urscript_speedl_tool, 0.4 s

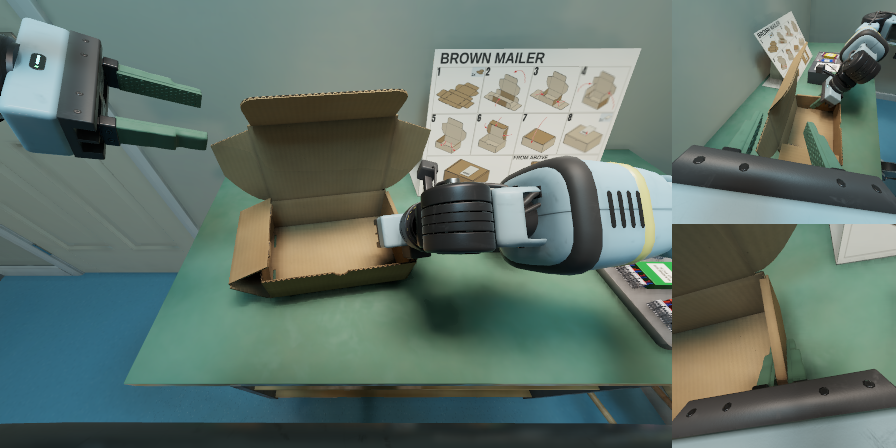R 113 361 283, -8 82 56, 99 0 14, 9. L -166 123 266, 80 43 42, 30 32 -90, 58. Base. Head 0 50. Camera 390, 0 76 65, 100 0 0

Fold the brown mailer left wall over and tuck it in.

speedl(in_tool([0.000, 0.000, 0.000, 0.00, 0.00, 0.00]), a=5) # right
rq_move(239) # right
speedl(in_tool([-0.064, 0.079, -0.018, 0.27, -0.19, -0.78]), a=5) # left
rq_move(97) # left
set_base([0.000, 0.000, 0.000])
set_head([0.00, 0.00])
